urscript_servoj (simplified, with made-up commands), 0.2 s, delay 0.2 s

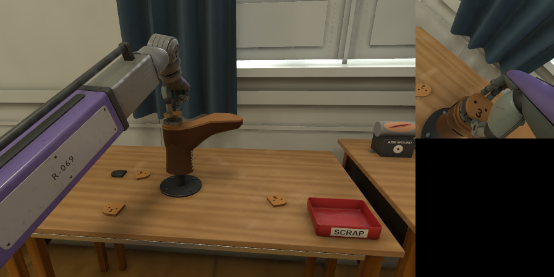R joints 14 112 130 11 -77 -17, 709 -109 274, 0 0 -100, 100 8 0, 46, tips 16 19 121, 23 82 123, 6 78 123, -8 29 69, -17 30 60. Torso joints 483. Camera -115 -392 513, 91 19 -36, 19 -98 -2
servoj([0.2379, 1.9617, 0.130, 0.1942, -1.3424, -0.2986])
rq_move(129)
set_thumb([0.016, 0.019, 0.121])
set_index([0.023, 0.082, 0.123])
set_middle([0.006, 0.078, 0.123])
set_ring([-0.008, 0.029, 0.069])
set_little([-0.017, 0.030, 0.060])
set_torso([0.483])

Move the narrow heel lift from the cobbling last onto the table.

servoj([0.1604, 1.9941, 0.159, 0.1464, -1.3631, -0.2202])
rq_move(170)
set_thumb([0.015, 0.029, 0.119])
set_index([0.023, 0.081, 0.123])
set_middle([0.006, 0.067, 0.120])
set_ring([-0.008, 0.029, 0.064])
set_little([-0.016, 0.031, 0.057])
